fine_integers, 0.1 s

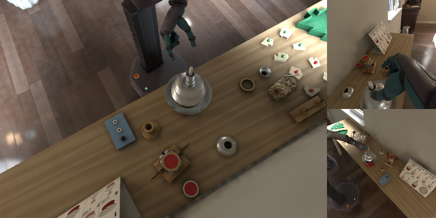R 500 -148 1223, 68 0 -74, -1 -100 0, 48, tips 16 4 124, 15 89 126, 6 44 74, -10 40 66, -22 39 60. Base. Camera 807 -404 1776, -30 14 -94, 59 81 -7
50037,-14807,122310,29259,-96,11415,4796,1550,356,12443,1523,8928,12552,619,4375,7377,-1002,4033,6625,-2152,3888,5973,0,0,0

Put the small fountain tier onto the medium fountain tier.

50383,-14567,122197,29257,-95,11400,4816,1547,367,12445,1527,8947,12551,620,4386,7342,-1005,4036,6643,-2126,3890,5975,3310,2510,-475
